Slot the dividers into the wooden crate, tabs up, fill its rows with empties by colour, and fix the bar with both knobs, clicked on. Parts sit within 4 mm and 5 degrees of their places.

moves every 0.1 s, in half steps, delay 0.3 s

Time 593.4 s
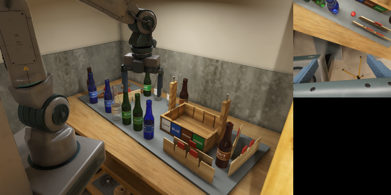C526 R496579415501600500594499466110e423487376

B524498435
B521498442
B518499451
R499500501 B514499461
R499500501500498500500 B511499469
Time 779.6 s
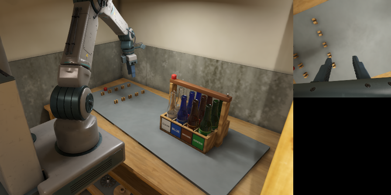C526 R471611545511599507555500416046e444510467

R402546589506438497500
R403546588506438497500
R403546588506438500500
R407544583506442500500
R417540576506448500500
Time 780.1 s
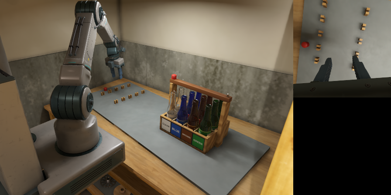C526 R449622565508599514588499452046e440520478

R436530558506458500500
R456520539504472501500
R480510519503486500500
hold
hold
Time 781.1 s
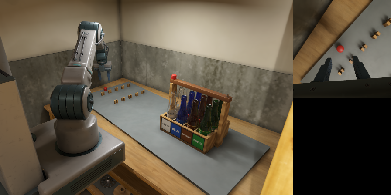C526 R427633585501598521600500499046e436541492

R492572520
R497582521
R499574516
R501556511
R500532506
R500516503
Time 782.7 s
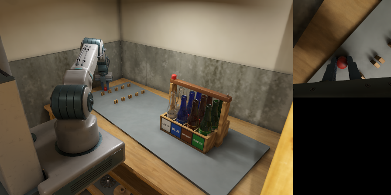C526 R425654591500598521600500499022e434560499

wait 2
R500474500
R503448497
R514420488500498500500
R527412473500496500500
R553418451500492500500
R573434429499490501500
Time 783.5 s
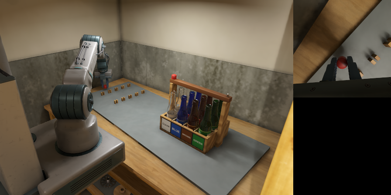C526 R426647590500598521600500499022e434557498

R587446417499488501500
R588448415499486501500
R588448413499486499500
R588448413499488499500
R588448413500488500500
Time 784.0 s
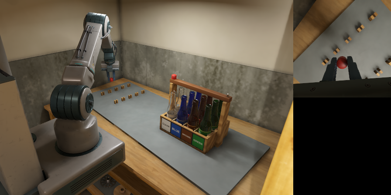C526 R442629575498598521600500507022e445532487

R590448414499486501500
R590448414499486501500
R588448415497488500500
R587450414499488499500
R587448414500486500500
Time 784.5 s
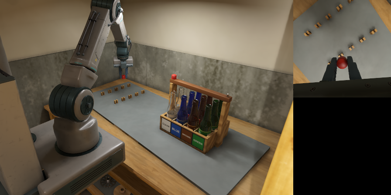C526 R464616553496598521598500519022e459514468

R590448414500486500500
R590448414499488501500
R588448415499488501500
R588448415500486500500
R588448415499486499500
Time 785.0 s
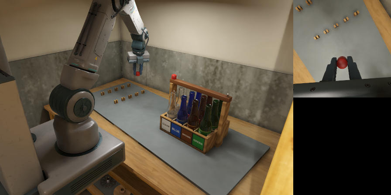C526 R487603531494598520595500530022e468502448

R588450415499488499500
R588450415500488500500
R590452414500486500500
R592462411499486501500
R594476409499486501500
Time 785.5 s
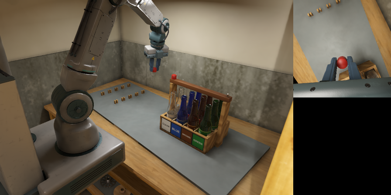C526 R510590510492598519591500541022e471497432

R595492408500486500500
R596500407499486499500
R595504408499486499500
R596504409500486500500
R596506407500486500500
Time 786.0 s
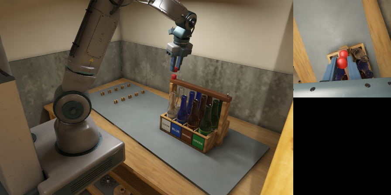C526 R533583487489598517585500552022e476497423

R596506407500486500500
R595504408500486497500
R595504408500486497500
R591506412500488500500
R583508421500488500500
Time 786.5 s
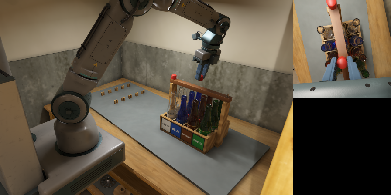C526 R558584463487598516578500562022e488502416

R562508441500490500500
R541504459
R520502481499498499500
hold
R500500500
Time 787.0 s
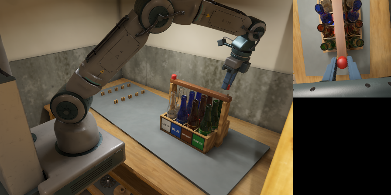C526 R578586444486598514571500570022e502513410

hold
hold
hold
R497514503
R496528504501500501500
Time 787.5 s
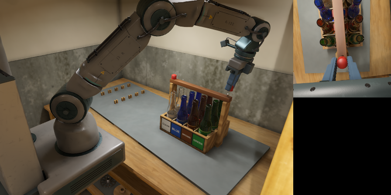C526 R580586442486598514571500570022e504515409

R497534503
R501526501
R500516500
hold
hold
R500500503501500499500
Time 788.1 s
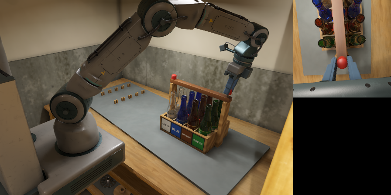C526 R579590443486598514571500570022e505515409

hold
hold
R501506501
R501512501
R501516501
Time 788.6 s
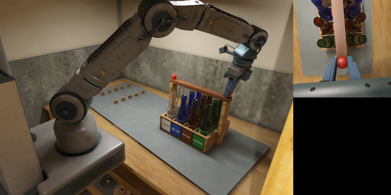C526 R579592443486598514571500570022e505516409

R501520501
R501526501
R502528504
R502528504
hold
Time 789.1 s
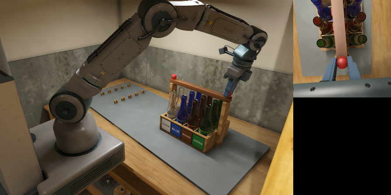C526 R579593442486598515571500570022e505516409

R502528504
hold
R502526504
R502512504
R502500504
R502496504
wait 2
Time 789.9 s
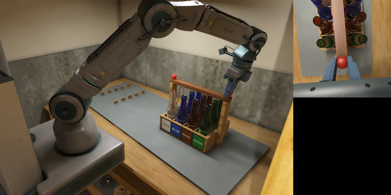C526 R579593442486598514571500570022e505516409

R500500500
hold
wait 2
R500500503500500500517
hold
hold
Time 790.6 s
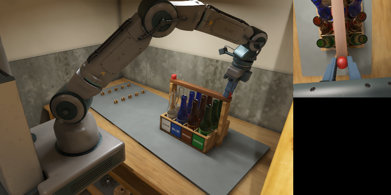C526 R579593442486598515571500570022e505515409

hold
hold
hold
R496476499
R486450498500500500528
R456430492
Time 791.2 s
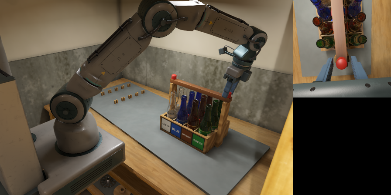C526 R579593443486598515571500570039e505515409

R424430482500500500534
R400438476
R396450475
R416466480
R441478484
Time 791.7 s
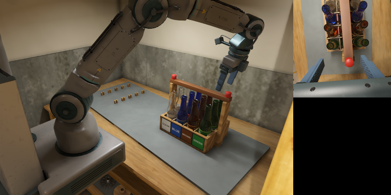C526 R571582441486598514571500570085e496507407

R471490493
hold
R500500500
R500500500
hold
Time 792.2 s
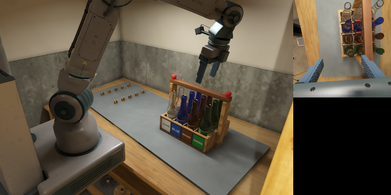C526 R553573436487598515571499570085e478496405

hold
hold
hold
hold
hold
